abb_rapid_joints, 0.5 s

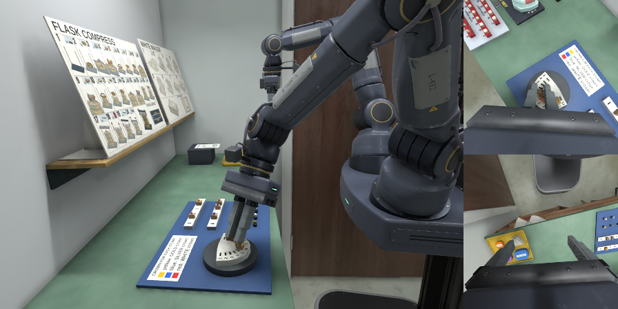R joints -9 10 5 97 -21 79 19, 411 -204 258, 0 0 -100, 0 100 0, 110. L joints 38 28 37 120 -88 57 -65, 437 359 75, 26 43 -87, 86 -52 0, 14. Torso joints 475. Camera 325 804 368, 24 -93 -27, -97 -23 -5
T_ROB_R: MoveAbsJ [-9.2,10.4,5.2,96.5,-20.7,79.1,19.4], vmax, fine, tool0;
T_ROB_R: g_MoveTo 110.0;
T_ROB_L: MoveAbsJ [38.0,27.5,36.7,119.7,-87.9,56.5,-64.7], vmax, fine, tool0;
T_ROB_L: g_MoveTo 13.9;
Set_torso [474.7];

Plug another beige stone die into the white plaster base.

T_ROB_R: MoveAbsJ [-9.2,10.4,5.2,96.6,-20.7,79.1,19.5], vmax, fine, tool0;
T_ROB_L: MoveAbsJ [37.6,29.0,35.8,119.9,-89.9,56.4,-62.7], vmax, fine, tool0;
T_ROB_L: g_MoveTo 0.0;
